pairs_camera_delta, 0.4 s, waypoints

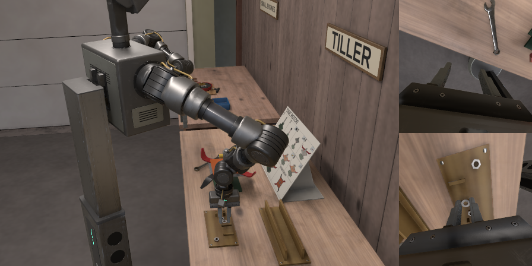R 96 333 1512, 4 91 42, -100 7 -5, 19. L -79 -53 2001, 4 91 42, 22 40 -89, 64. Base. Camera 1808, -4 -91 -42

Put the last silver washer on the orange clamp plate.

R: position x=+4 y=-148 z=+77 rotation rx=+0.1 ry=+9.1 rz=+4.4 grip=-4 | L: position x=+0 y=+0 z=+1 | base forward=+0 left=+0 turn_left=+0.0
